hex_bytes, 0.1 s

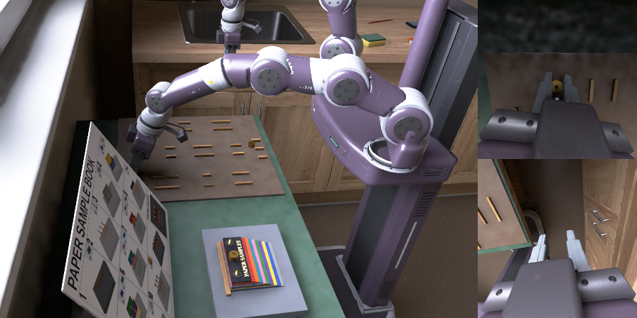R 18 613 1388, 0 100 -1, -19 1 98, 32. L -219 721 935, -35 94 -1, -2 0 100, 18. Base. Camera 1555, 5 59 81, 100 -8 0

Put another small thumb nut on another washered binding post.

800800800800800800AA17F4809738800800800FFF800800800
